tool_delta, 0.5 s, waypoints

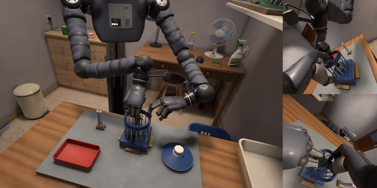R 11 449 481, 0 100 0, -28 0 -96, 0, tips 15 38 124, 16 56 126, 6 44 68, -10 40 60, -21 40 54. L 92 458 498, -50 86 -12, 84 51 18, 47, tips 15 -16 124, 23 -78 125, 6 -79 125, -10 -41 66, -21 -39 59. Base. Camera 614, 4 57 82, 100 -6 0

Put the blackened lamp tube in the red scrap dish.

R501500491500500500500t503522491i505475488m500500496r500501497l500501497 L501505505498500499485t500500500i500503500m499507499r500500500l500500500 B500500500
